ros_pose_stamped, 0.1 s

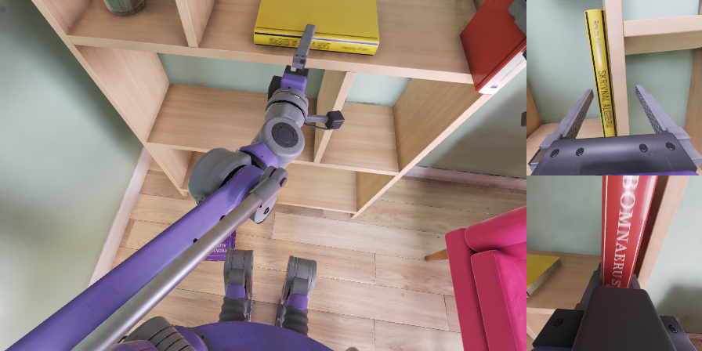R 517 -341 1031, 99 0 -14, 0 -100 0, 32. L 515 -14 919, 99 -14 -8, -8 0 -100, 80. Head 8 64. Camera 69 9 1269, 43 6 -90, 14 -99 0
right_pose: {position: {x: 0.5175, y: -0.3409, z: 1.0313}, orientation: {x: 0.755, y: -0.001, z: 0.656, w: 0.001}}
right_gripper: {position: 0.0319}
left_pose: {position: {x: 0.5148, y: -0.0144, z: 0.9189}, orientation: {x: -0.483, y: 0.552, z: -0.516, w: 0.443}}
left_gripper: {position: 0.0800}
head: {pan: 0.139, tilt: 1.119}

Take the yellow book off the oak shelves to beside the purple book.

right_pose: {position: {x: 0.5173, y: -0.3408, z: 1.0315}, orientation: {x: 0.754, y: -0.001, z: 0.656, w: 0.001}}
right_gripper: {position: 0.0000}
left_pose: {position: {x: 0.5571, y: -0.0216, z: 0.9197}, orientation: {x: -0.481, y: 0.549, z: -0.515, w: 0.450}}
